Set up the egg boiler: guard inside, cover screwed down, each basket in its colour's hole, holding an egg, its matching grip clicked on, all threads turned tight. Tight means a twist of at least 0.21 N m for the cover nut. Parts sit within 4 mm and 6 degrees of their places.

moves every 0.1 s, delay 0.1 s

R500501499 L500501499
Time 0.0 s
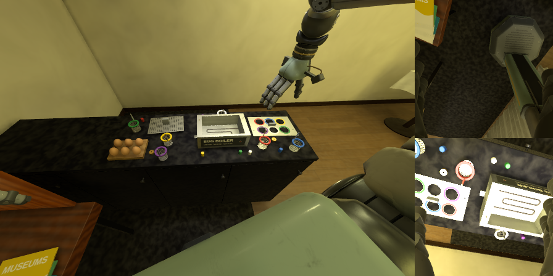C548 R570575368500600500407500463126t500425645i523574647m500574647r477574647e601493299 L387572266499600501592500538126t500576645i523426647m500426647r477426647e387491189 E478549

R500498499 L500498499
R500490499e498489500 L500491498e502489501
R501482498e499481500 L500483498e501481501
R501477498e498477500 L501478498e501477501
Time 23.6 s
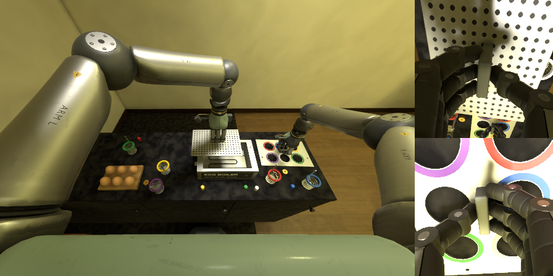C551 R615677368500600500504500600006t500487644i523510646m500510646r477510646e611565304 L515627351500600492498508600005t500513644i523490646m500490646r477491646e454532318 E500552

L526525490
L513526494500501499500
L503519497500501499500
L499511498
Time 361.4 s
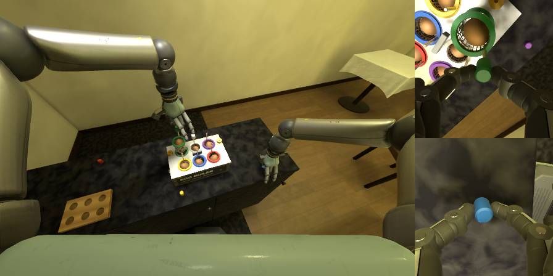C551 R577676339501600500521500402013t500483644i523578645m500514647r477578645e619559299 L465614359500600494432504573011t500515644i523417643m500486645r477423646e415520312 E500552

L511485496500544500500e521478496
L509485494500544500500e518479495
L507485492499544500500e515480494
L506485490499544500500e512480492
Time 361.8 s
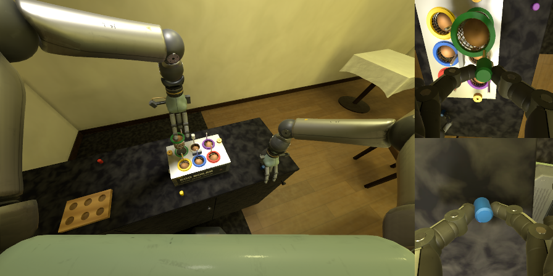C551 R576676339501600500521500402013t500483644i523578645m500514647r477578645e618559298 L469607357496600495493505600011t500515644i523417643m500486645r477423646e422511310 E500552

L505486489500543499500e509481490
L504485488500545499500
L502486488501541498500
L501489490505526489500
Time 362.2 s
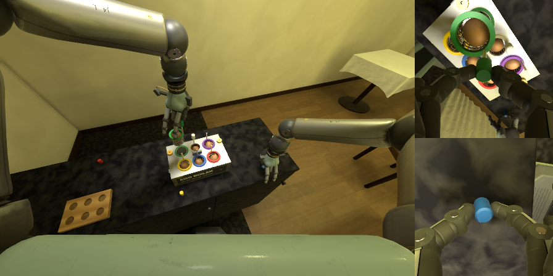C551 R576676339501600500521500402013t500483644i523578645m500514647r477578645e618559299 L472600353495600499555503583011t500515644i523417643m500486645r477423646e423502305 E500552

L501493493508509479500
L499494494509501473500
L499494493509499472500t500469481m500546465
L500494493510499472500e436531472
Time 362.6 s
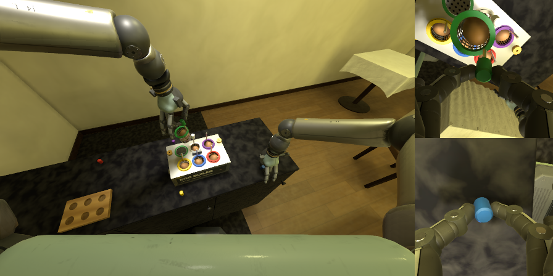C551 R576676339501600500521500402013t500483644i523578645m500514647r477578645e619559299 L473597351531594512557471577011t500515644i523417643m500486645r477423646e394510295 E500552

L502495493510500473500
L502496492509500472500
L501497492509500472500
L499497493509500473500
